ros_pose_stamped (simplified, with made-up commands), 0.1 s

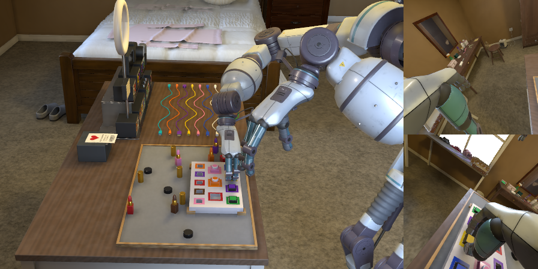R 584 -243 53, 0 0 -100, 39 92 0, 22, tips 22 36 153, 33 79 154, 9 79 154. L 749 258 431, 0 0 -100, -94 -34 0, 119, tips 22 14 152, 30 -130 154, 6 -130 154. Camera 1245 1068 962, -34 -82 -46, -93 38 2
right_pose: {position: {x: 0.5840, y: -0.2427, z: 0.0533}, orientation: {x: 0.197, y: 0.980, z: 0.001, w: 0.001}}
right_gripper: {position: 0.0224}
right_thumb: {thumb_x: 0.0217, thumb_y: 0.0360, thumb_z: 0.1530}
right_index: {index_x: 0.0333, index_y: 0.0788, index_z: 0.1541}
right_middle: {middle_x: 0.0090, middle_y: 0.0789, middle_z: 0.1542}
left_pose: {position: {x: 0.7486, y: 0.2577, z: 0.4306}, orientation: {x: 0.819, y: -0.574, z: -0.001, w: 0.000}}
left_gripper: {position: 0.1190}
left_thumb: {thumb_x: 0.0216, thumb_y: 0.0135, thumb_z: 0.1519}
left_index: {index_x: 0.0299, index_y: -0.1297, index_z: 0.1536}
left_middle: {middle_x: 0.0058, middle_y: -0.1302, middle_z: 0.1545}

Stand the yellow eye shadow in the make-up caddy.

right_pose: {position: {x: 0.5840, y: -0.2427, z: 0.0503}, orientation: {x: 0.197, y: 0.980, z: 0.001, w: 0.001}}
right_gripper: {position: 0.0076}
right_thumb: {thumb_x: 0.0217, thumb_y: 0.0390, thumb_z: 0.1530}
right_index: {index_x: 0.0333, index_y: 0.0778, index_z: 0.1541}
right_middle: {middle_x: 0.0090, middle_y: 0.0779, middle_z: 0.1542}
left_pose: {position: {x: 0.7489, y: 0.2579, z: 0.4304}, orientation: {x: 0.819, y: -0.574, z: -0.001, w: 0.000}}
